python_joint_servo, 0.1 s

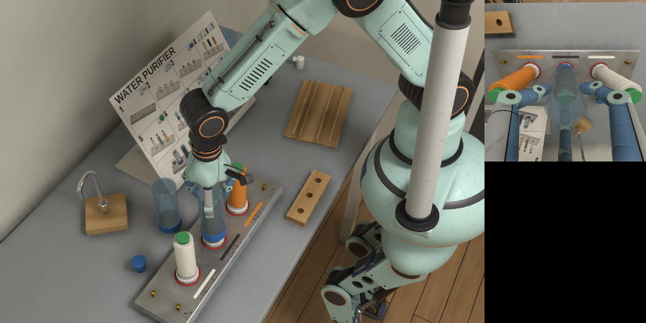R joints -50 29 100 -6 48 -5, 316 389 186, 0 0 -100, 50 86 -1, 51, tips 0 -33 146, 30 17 146, -29 16 146. Torso joints 302. Base. Camera -135 1033 1189, 33 -57 -75, -87 -50 0
arm.servo_j([-0.881, 0.502, 1.750, -0.107, 0.832, -0.093])
arm.gripper.move(0.051)
arm.move_thumb(0.000, -0.033, 0.146)
arm.move_index(0.030, 0.017, 0.146)
arm.move_middle(-0.029, 0.016, 0.146)
torso.move(0.302)
base.move(0.000, 0.000, 0.000)

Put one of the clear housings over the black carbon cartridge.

arm.servo_j([-0.881, 0.505, 1.748, -0.107, 0.831, -0.094])
arm.gripper.move(0.036)
arm.move_thumb(0.000, -0.017, 0.141)
arm.move_index(0.011, 0.004, 0.138)
arm.move_middle(-0.011, 0.006, 0.139)
